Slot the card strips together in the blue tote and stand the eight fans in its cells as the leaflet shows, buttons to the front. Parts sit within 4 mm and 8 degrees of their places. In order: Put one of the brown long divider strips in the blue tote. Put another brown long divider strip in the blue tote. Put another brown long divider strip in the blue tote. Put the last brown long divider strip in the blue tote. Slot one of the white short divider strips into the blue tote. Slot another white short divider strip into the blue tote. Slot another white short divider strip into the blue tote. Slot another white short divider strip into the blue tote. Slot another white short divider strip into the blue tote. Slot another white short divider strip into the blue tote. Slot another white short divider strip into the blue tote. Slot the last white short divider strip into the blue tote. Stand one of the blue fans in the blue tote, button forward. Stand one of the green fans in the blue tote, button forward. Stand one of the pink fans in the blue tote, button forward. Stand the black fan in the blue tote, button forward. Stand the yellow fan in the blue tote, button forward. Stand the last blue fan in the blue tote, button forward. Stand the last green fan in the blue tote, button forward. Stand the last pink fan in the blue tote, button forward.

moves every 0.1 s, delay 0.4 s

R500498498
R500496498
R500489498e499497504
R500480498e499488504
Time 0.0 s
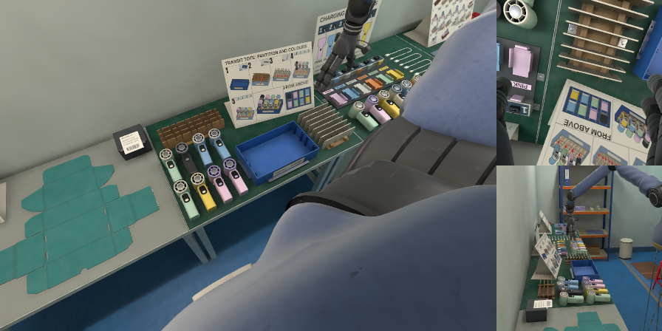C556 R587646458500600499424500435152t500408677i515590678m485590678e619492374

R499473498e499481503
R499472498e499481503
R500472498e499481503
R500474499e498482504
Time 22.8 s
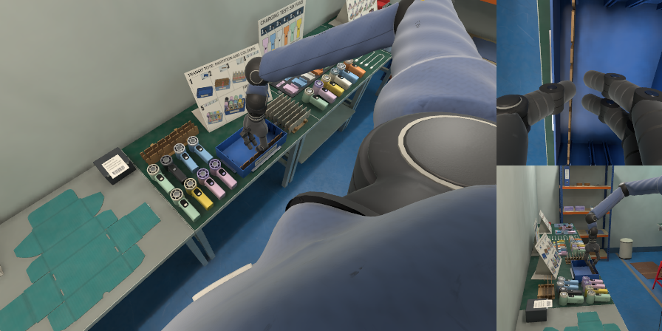C556 R506702412500600500429500571007t500484676i515514678m485514678e599563398

R494471493502499502500
R477469497502500502500e491490505
R456478502
R443489507
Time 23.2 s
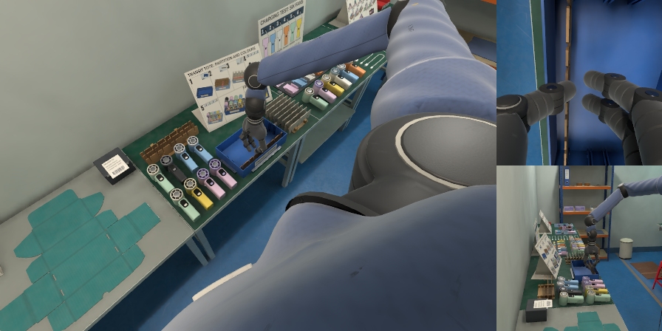C556 R506706412500600500429500571007t500485676i515514678m485514678e598565398

R438498509499500499500
R438500509499500498500
R440499508e440507515
R440497508e440505512
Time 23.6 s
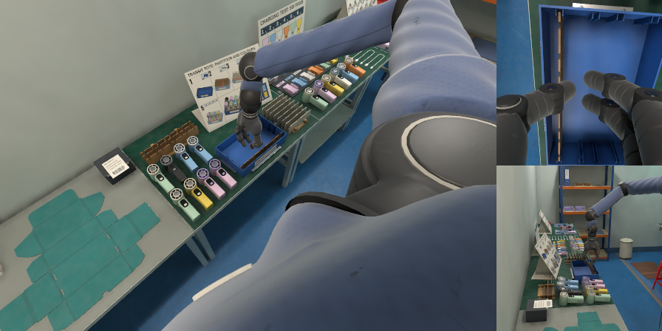C556 R497695412497600502429496570007t500484676i515514678m485514678e594561400

R440498509500500500500e440506509
R439498509500500499500e439507506
R439499509500500499500e436505504
R438499509
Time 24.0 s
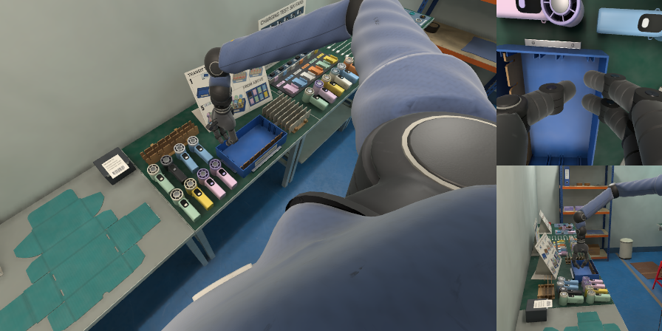C556 R472696415499600500429499570007t500484676i515514678m485514678e571565407

R439498509500500500500
R439498509500500500500
R440499509500500499500e435505490
R439499509e432504487
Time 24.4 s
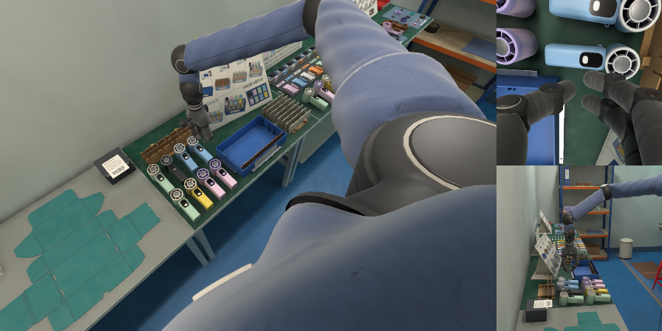C556 R447696420501600499429501570007t500484676i515514678m485514678e544566410

R441500508e434507484
R445505507501500500500e436510481
R456511506501500500500
R472518504
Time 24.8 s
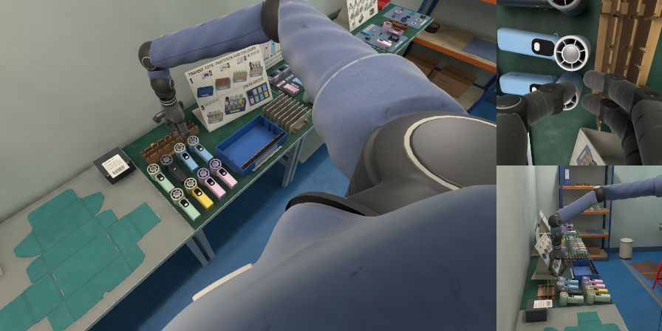C556 R422696424502600498429503570007t500484676i515514678m485514678e519568408

R488517502
R497508500
hold
hold
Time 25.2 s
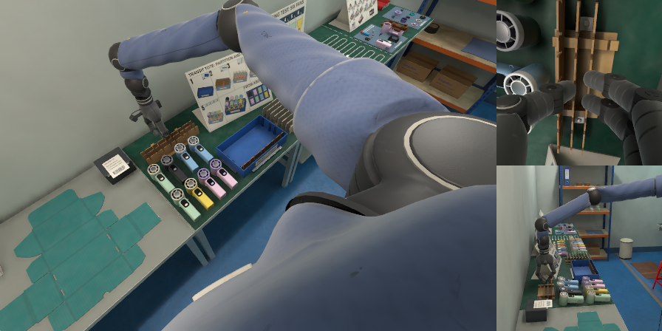C556 R400699428503600497429504570007t500484676i515514678m485514678e493571401

R501499499500500500500
R500499499
hold
R500502498499500499500
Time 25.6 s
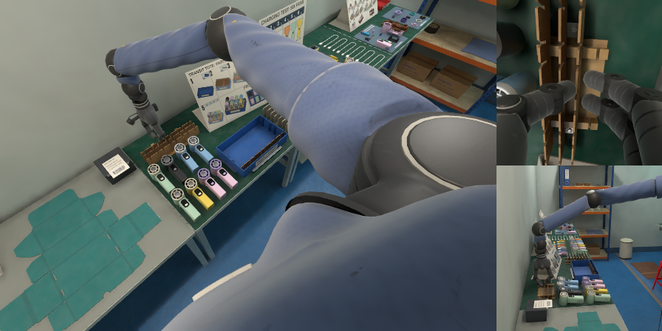C556 R396704428503600498429504570007t500484676i515514678m485514678e489574398

R500507499498500498500
R500511499498500498500
R500511499
R500510500
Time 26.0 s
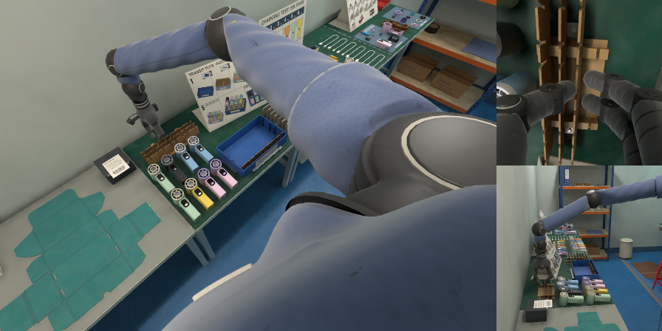C556 R396704429503600497429504570007t500484676i515514678m485514678e488574398

R499508501
R498505500
hold
hold
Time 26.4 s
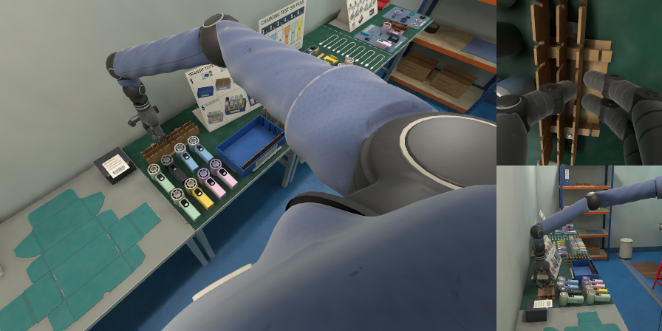C556 R396708429505600495429507570007t500484676i515514678m485514678e484577396

hold
R501498498t500503500i500497500m500497500
Rt500504500i500496500m500496500
R501498497t500504500
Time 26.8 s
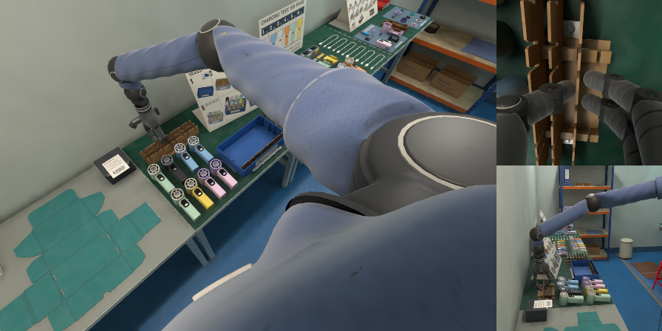C556 R396711429505600495429507570007t500484676i515514678m485514678e482579394

R501498497t500499500i500496500m500496500
Ri500496500m500496500
R501496498t500504498i500498499m500498499
R500484499t500515494i500493497m500493497
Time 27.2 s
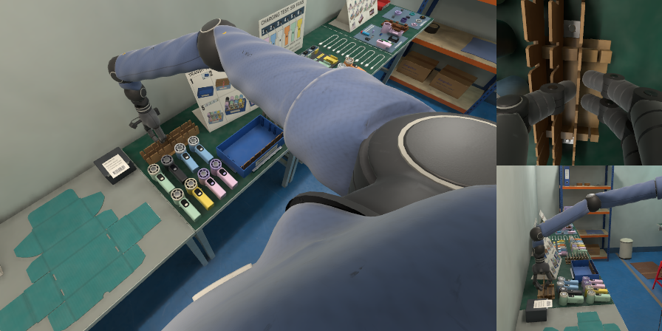C556 R396711429505600495429507570004t500486676i515512678m485512678e483579394

R500470499t500523490i500488494m500488494
R505456494t500522489i500485493m500485493e512473511
R514452485501500500500t500521489i500484492m500484492e522461517
R527461472501500501500e539466520
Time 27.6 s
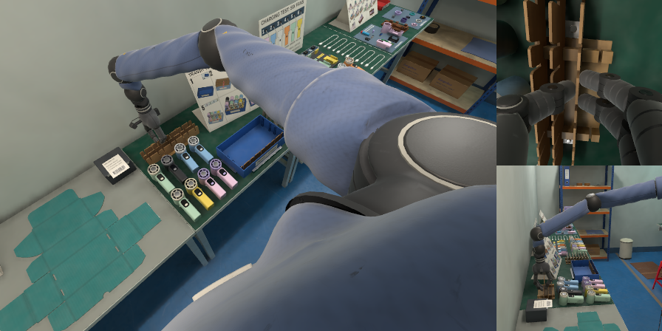C556 R396711429505600495429507570001t500485677i515509678m485509678e484579395

R539478461501500501500e549483519
R546492455501500501500e553497516
R546498453501500501500e551501512
R545499453500500501500e549502509
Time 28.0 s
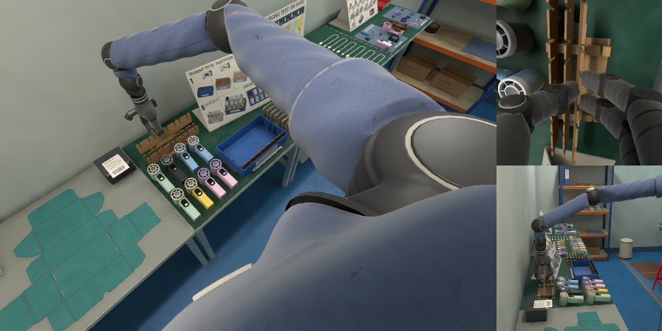C556 R399695427504600496429506570000t500490676i515509677m485509677e491567400

R547500454500500501500e547503507
R551501460501500501500e548505505
R555501467e553502504
R560501480500500500500e556501502
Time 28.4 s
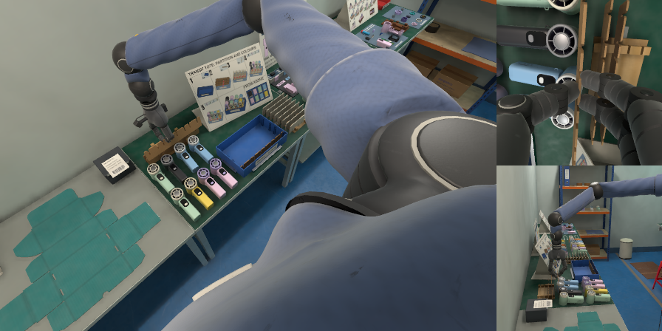C556 R415689410502600500429501570000t500490676i515509677m485509677e513561408

R563502493500500500500e561500500
R563502507e562499497
R561502516e562496495
R559502522e561495492
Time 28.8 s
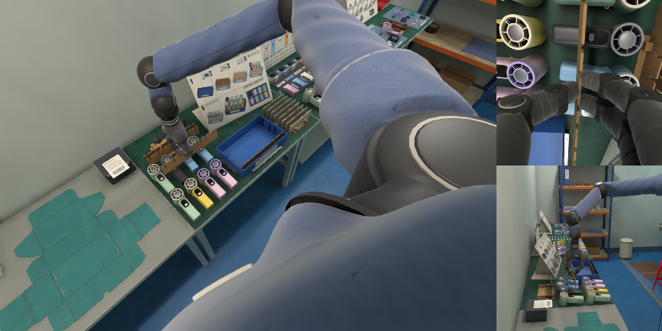C556 R436690394499600502429498570000t500490676i515509677m485509677e534563411

R558502524e560497489
R555501524e558499487
R551501522e552500486
R542500518
